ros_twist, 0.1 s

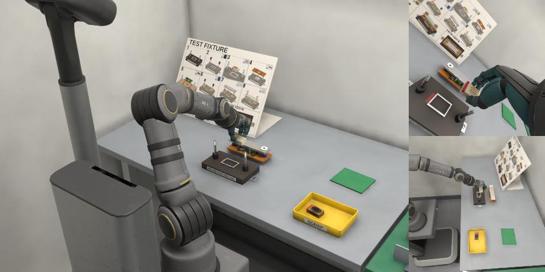R 527 181 128, 16 6 -98, 99 -4 16, 21, tips 13 22 104, 20 55 106, 5 56 105. Base. Camera -611 -636 952, 66 56 -50, 62 -78 -5

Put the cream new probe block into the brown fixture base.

twist: {linear: {x: -0.013, y: 0.023, z: -0.145}, angular: {x: 0.01, y: -0.01, z: 0.03}}
gripper: {position: 0.006}
thumb: {thumb_x: 0.000, thumb_y: 0.000, thumb_z: 0.000}
index: {index_x: 0.000, index_y: 0.000, index_z: 0.000}
middle: {middle_x: 0.000, middle_y: 0.000, middle_z: 0.000}
cmd_vel: {linear: {x: 0.000, y: 0.000}, angular: {z: 0.00}}
